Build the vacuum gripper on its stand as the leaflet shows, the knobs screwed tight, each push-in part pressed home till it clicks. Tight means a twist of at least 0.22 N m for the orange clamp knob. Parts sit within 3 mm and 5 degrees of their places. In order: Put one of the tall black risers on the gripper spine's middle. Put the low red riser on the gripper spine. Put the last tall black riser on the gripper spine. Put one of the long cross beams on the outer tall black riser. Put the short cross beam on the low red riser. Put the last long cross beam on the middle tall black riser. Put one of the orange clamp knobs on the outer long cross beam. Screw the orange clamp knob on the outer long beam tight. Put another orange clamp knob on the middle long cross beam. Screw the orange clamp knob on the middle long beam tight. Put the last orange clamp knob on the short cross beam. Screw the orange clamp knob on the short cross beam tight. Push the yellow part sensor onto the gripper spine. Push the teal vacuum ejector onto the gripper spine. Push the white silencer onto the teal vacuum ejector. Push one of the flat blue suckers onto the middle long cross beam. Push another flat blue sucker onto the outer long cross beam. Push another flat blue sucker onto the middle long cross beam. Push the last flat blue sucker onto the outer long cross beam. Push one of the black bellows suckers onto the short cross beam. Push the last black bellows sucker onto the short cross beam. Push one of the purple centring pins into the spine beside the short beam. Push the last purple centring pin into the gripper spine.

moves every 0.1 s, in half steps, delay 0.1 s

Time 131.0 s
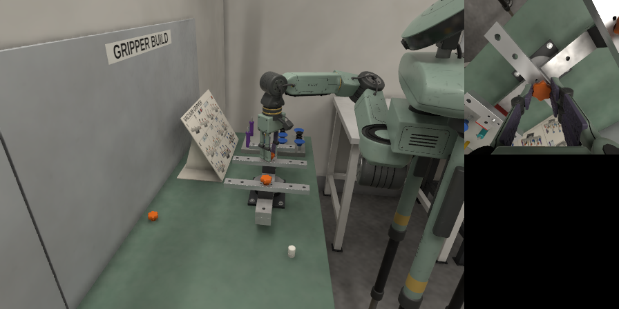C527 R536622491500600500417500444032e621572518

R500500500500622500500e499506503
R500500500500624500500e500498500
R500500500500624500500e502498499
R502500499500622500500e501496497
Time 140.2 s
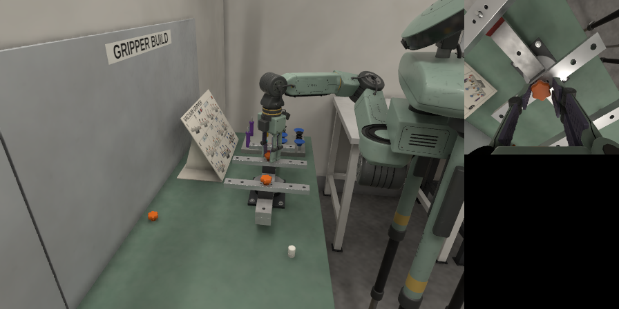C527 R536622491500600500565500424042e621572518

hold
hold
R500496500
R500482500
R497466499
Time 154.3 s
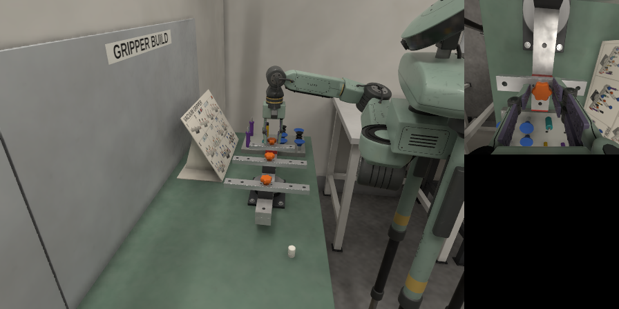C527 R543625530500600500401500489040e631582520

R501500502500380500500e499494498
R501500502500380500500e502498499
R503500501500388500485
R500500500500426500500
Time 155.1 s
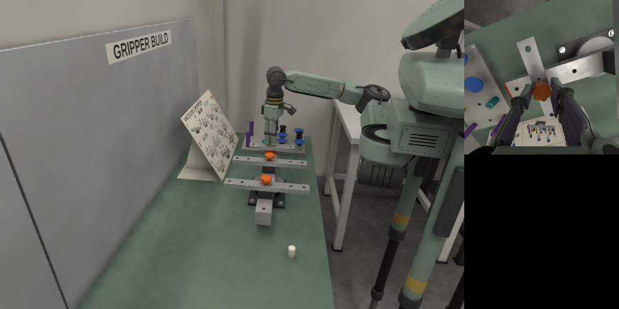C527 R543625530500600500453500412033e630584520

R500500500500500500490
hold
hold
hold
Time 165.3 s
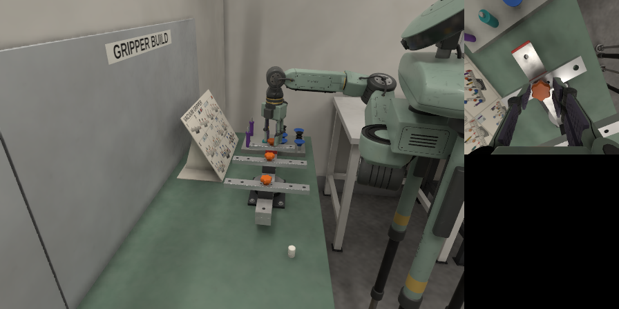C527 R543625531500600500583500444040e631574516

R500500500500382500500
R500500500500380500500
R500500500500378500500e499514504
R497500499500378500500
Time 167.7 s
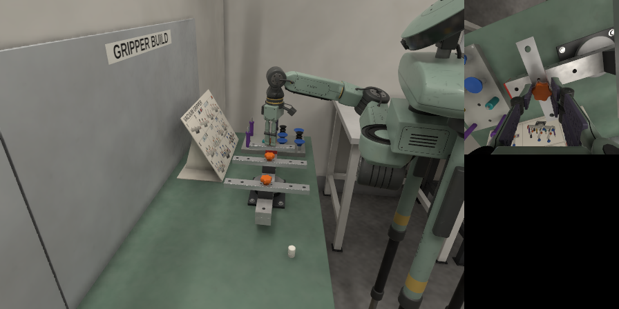C527 R543625530500600500453500412033e630586521

hold
hold
hold
R500502500500548500500e502478493
R499502498500596500500
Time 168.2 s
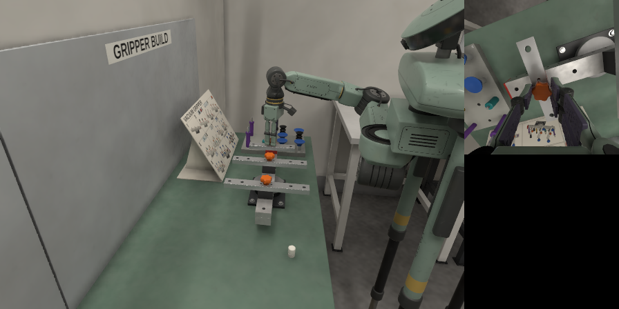C527 R543625530500600500451500413033e631585520

R499502498500622500500
R500502500500622500500
R500502500499624498500
R500502500499622498500
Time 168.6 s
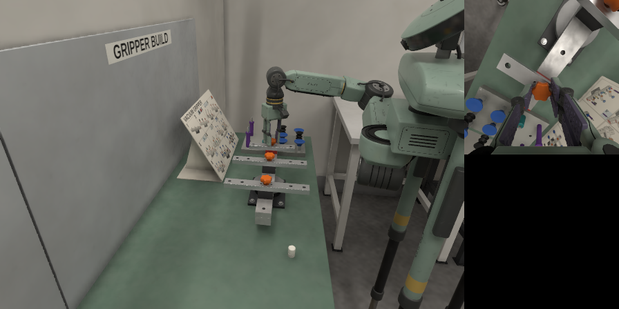C527 R543625530500600500405500469033e631579518

R500502500500624500500e500468487
R500502500500626500500e500484494
R501502502499624498500e500498500
R501502502499622498500e499504503
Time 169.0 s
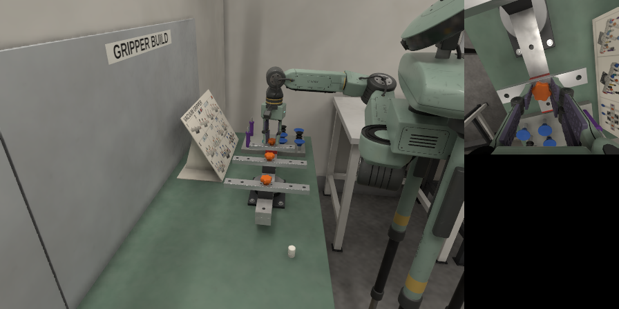C527 R542625530500600500415500553033e631573516

R503500501500624500500e498502501
R503500501500622500500e500502500
R503500501499620498500e500500500
R503500501499622498500e499502503
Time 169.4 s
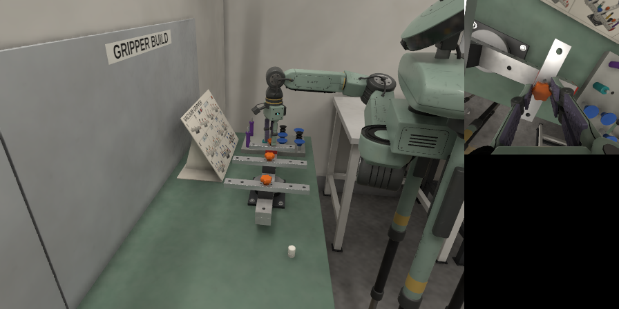C527 R542625530500600500486500599033e631574516

R502500499500626500500e501502502
R504500499500624500500e500500500
R504500499500622500500e500502500
R504500499498624501500e500502500
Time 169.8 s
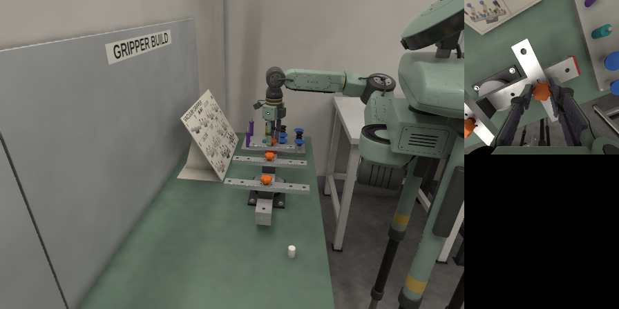C527 R542626531500600501566500575033e631573516

R504500499498622501500e501494497
R503500497498622501500e502500499
R503500497500622500500e502498499
R503500497500620500500e501506502
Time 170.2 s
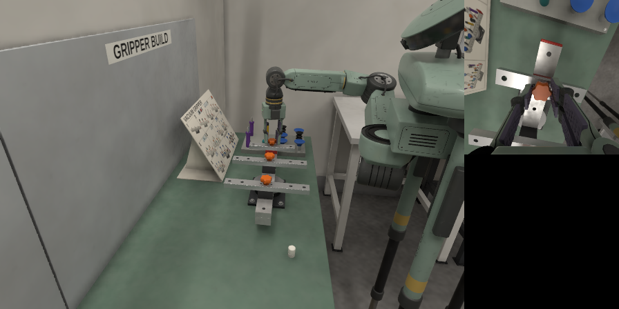C527 R543626531500600500599500486033e631573516

R501500497500624500500e502500499
R501500497500616500500e501510504
R501500497500574500500
R501500497501530502500
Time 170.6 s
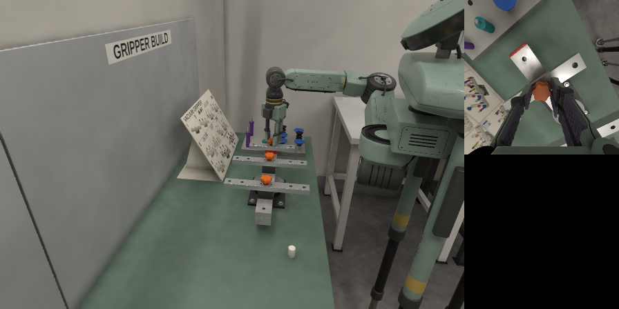C527 R543626531501600500563500422033e631573516

hold
R499500498
R499500498500496500510
R499500498500486500507
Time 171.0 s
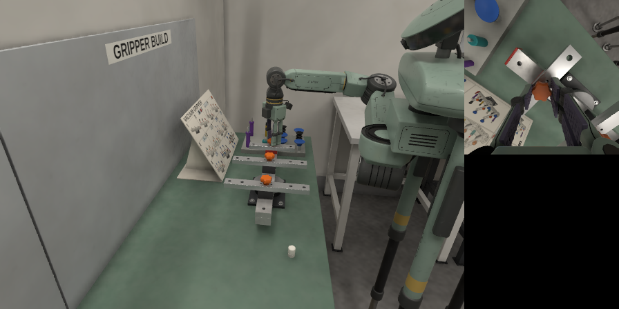C527 R543626531500600500552500414033e632574516

R499500498500470500500
R500500500500436500500
R498500501500402500500e497536514
R498500501500382500500
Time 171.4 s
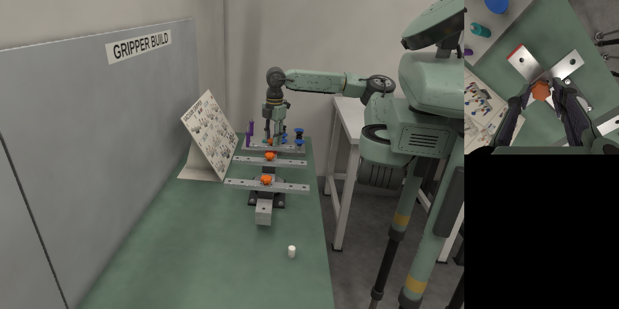C527 R543626531500600500577500436040e631578518

R498500501500382500500
R500500500500380500500e497508503
R500500500500380500500
R500500500500380500500e498502501
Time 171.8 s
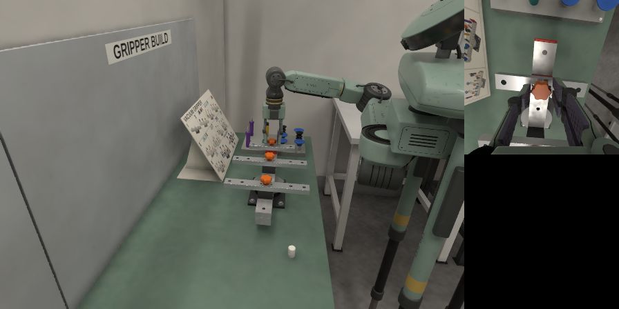C527 R543626531500600500600500504040e631582519

R497500499500378500500e500498500
R499500498500378500500
R499500498500378500500e500498500
R500502500500380500500e500502500
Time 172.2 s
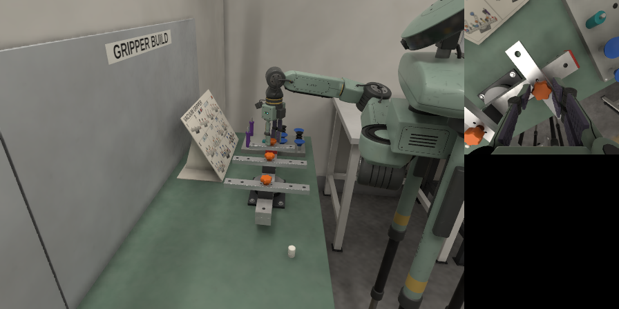C527 R543625530500600500562500578040e630583520

R500500500500380500500e501488496
R499500498498382501500e499496498
R500498500500378500500
R500500500500378500500e500500500
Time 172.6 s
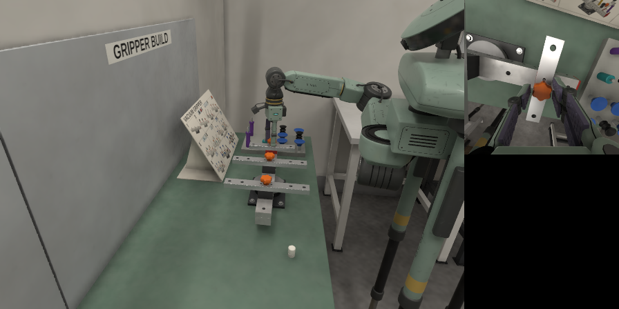C527 R542626530500600500471500596040e630583520

R500500500500380500500
R502500499500382500500e500498500
R502500499500380500500e504498499
R502500499500382500500e500500500
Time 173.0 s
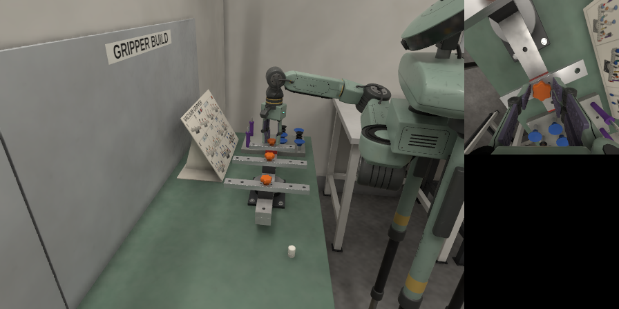C527 R543626530500600500409500542040e631582520

R500500500500378500500e501494497
R500500500500380500500
R503500501500378500500e499494498
R500500500500378500500e500498500
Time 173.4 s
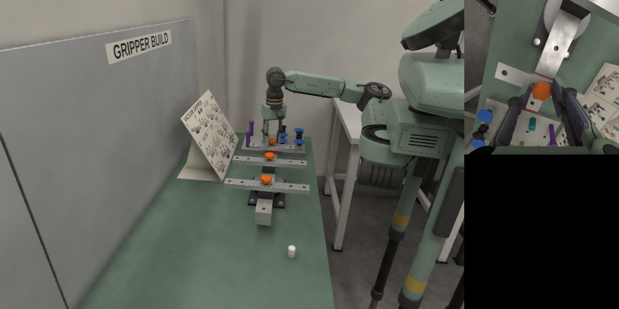C527 R543626530500600500405500469040e631583520

R501500502502388499485
R500502500500428500500
hold
hold
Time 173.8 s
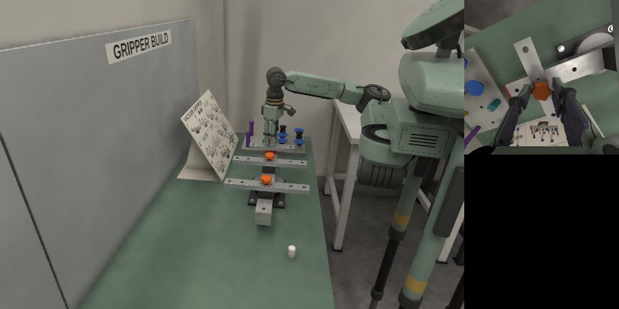C527 R543626530500600500452500412034e631585520

R500500500500500500500
hold
hold
R500500500500500500490
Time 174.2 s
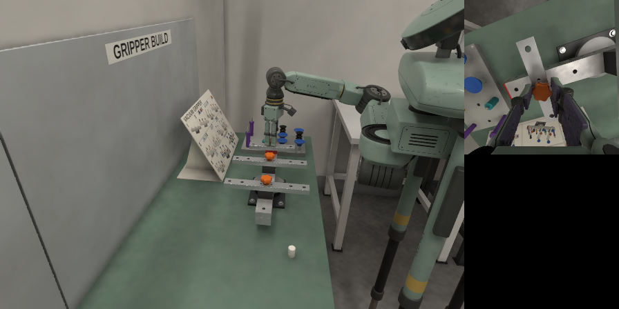C527 R543626530500600500453500412032e630585520

hold
hold
hold
hold
R500500500500548500500
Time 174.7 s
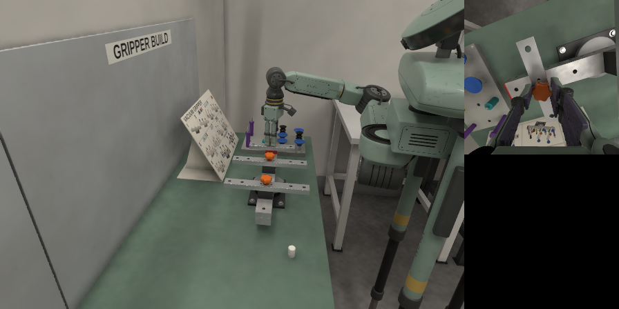C527 R543626530500600500453500412032e630585520

R499500498500598500500e504466488
R499500498500622500500
R500500500500622500500
R500500500500624500500
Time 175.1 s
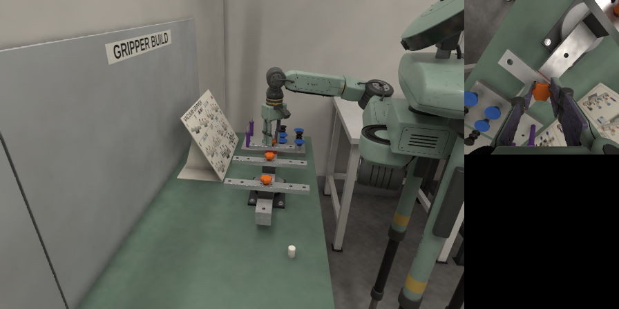C527 R543626530500600500405500469032e631577518

R500500500500622500500
R500500500500622500500e500484494
R500500500500622500500e499496498
R501500502500624500500e499506503
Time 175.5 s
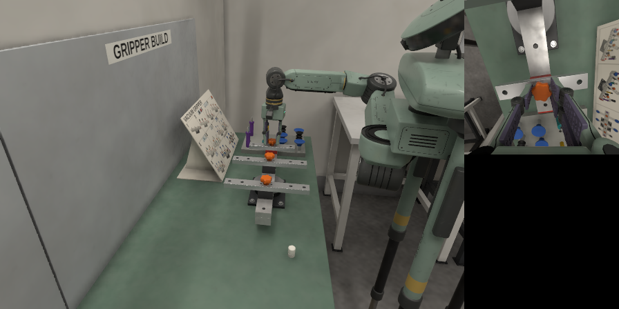C527 R542626530500600500415500553032e631573516

R501500502500622500500e498500501
R503500501500622500500e499504503
R503500501500624500500e500500500
R503500501499622498500e499504503
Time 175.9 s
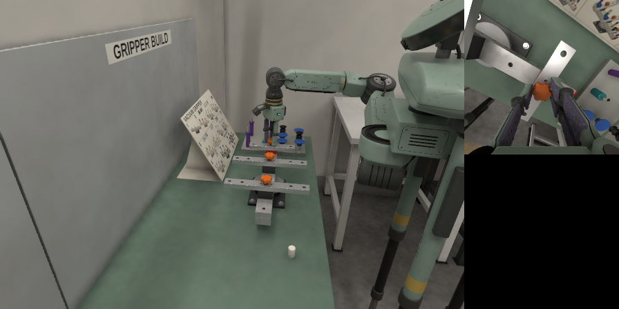C527 R542626530500600500475500597032e631573516

R503500501499622498500e500500500
R504500499500622500500e501504502
R504500499500624500500
R504498499499624498500e500500500
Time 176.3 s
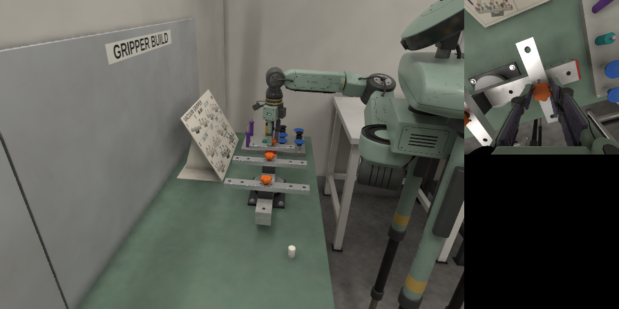C527 R542626531500600500558500581032e631574516

R504498499499622498500e500500500
R504498499500622500500e499510504
R503498497500624500500e501496497
R503498497500622500500e501506502
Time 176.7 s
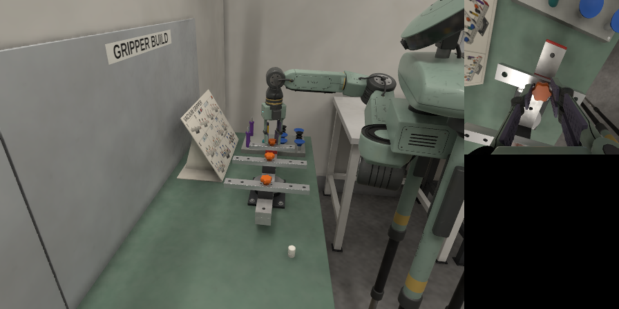C527 R543626531500600501600500497032e631573516

R503498497498622501500e501496497
R501498497498624501500e501506502
R501498497500618500500e502498499
R501498497500578500500
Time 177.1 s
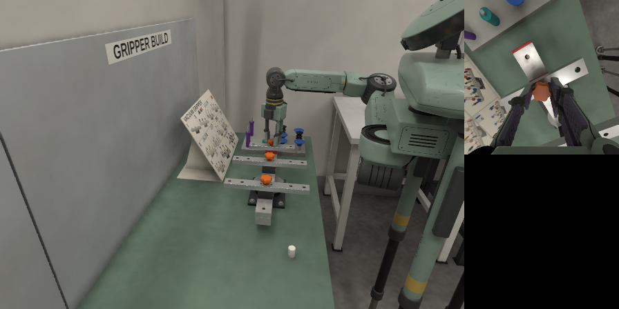C527 R543626531500600500565500424032e632574516

R501498497500536500500
hold
hold
R501498497497540499500
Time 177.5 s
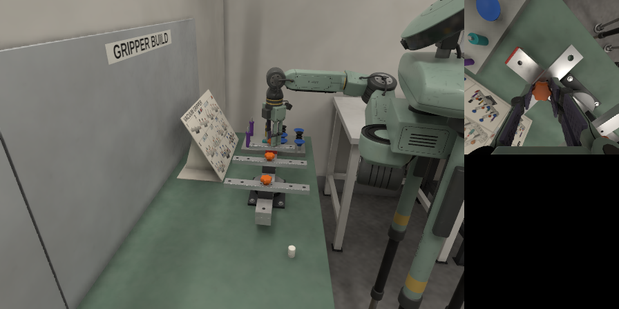C527 R543626531500600501553501415032e632573516

R501498497498572501500e498502501
R502498499498562501500e499512504
R504496499500528500500
hold
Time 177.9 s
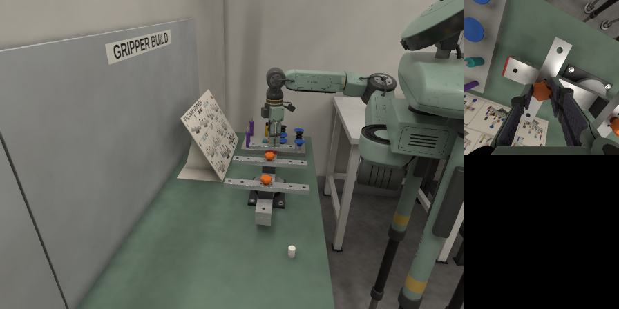C527 R543626531500600500522500403032e632573516

hold
R501496497500504500515
hold
hold
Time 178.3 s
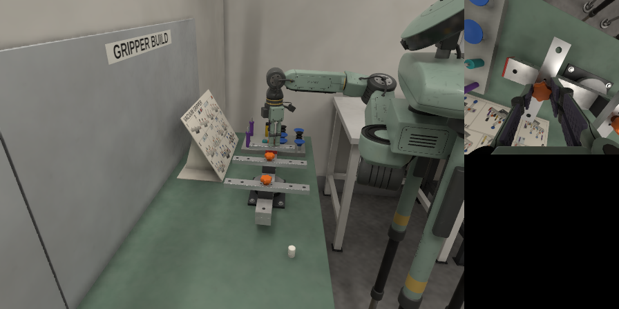C527 R543626531500600500522500402033e632573516

hold
hold
hold
R500498500
R500488500
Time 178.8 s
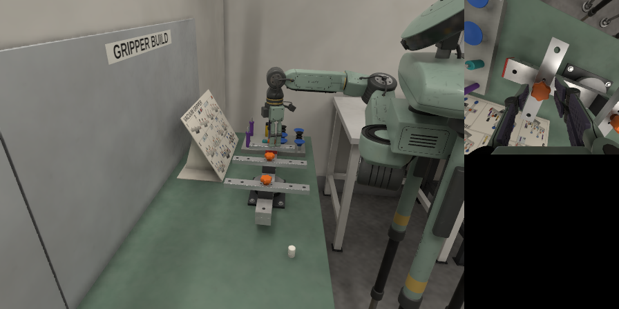C527 R543626530500600500520500402047e632573516

R498476501
R498460501e495492498
R500450500e494500502
R500458500e494500502
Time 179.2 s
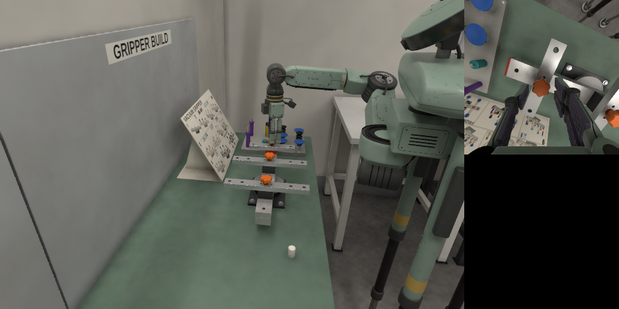C527 R543620530500600500520500402047e631572515

R500472500
R500488500
hold
R500500500
